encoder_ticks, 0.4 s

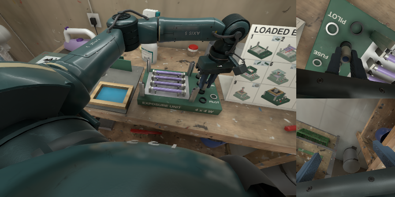R joints 104 91 -82 131 -76 107 -110, 290 -366 162, 1 -1 -100, 49 87 0, 110. L joints 91 20 -87 80 -89 93 -78, 514 65 87, 0 0 -100, -66 75 0, 19. Torso joints 379. Base. Head 36 50. Camera 92 45 422, 52 38 -77, 59 -81 0
3228,3089,1119,3537,1180,3262,801,110,3083,2275,1052,2959,1032,3104,1158,19,379,0,0,2048,2457,2618

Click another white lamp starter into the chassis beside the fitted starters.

3228,3089,1119,3537,1180,3262,801,110,3076,2276,1049,2961,1026,3097,1157,0,378,0,0,2048,2455,2617
